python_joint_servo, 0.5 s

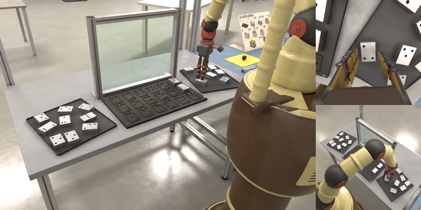R joints -3 35 32 89 0 24 -37, 592 30 64, 0 0 -100, 65 -76 0, 52. Torso joints 359. Base. Camera -526 680 648, 80 -28 -54, -31 -95 4
arm.servo_j([-0.053, 0.608, 0.552, 1.557, -0.009, 0.419, -0.652])
arm.gripper.move(0.052)
torso.move(0.359)
base.move(0.000, 0.000, 0.000)

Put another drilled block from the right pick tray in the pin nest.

arm.servo_j([-0.051, 0.655, 0.566, 1.530, 0.002, 0.383, -0.668])
arm.gripper.move(0.031)
